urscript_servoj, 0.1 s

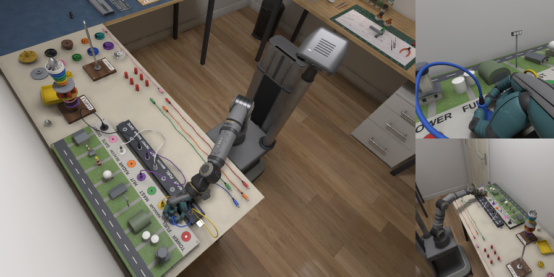R joints -27 22 -2 82 -53 27 127, 643 224 38, 58 55 -60, 70 -72 1, 1, tips 18 30 90, 16 49 92, 5 38 53. Torso joints 231. Base. Camera 805 410 987, -43 -33 -84, -75 65 13
servoj([-0.4724, 0.3881, -0.0338, 1.4242, -0.9193, 0.4698, 2.2226])
rq_move(253)
set_thumb([0.018, 0.030, 0.090])
set_index([0.016, 0.049, 0.092])
set_middle([0.005, 0.038, 0.053])
set_torso([0.231])
set_base([0.000, 0.000, 0.0000])

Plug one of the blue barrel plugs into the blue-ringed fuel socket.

servoj([-0.4879, 0.3954, -0.0426, 1.4325, -0.9355, 0.4693, 2.2488])
rq_move(255)
set_thumb([0.018, 0.051, 0.075])
set_index([0.020, 0.027, 0.075])
set_middle([0.005, 0.037, 0.054])
set_base([0.000, 0.000, -0.0001])
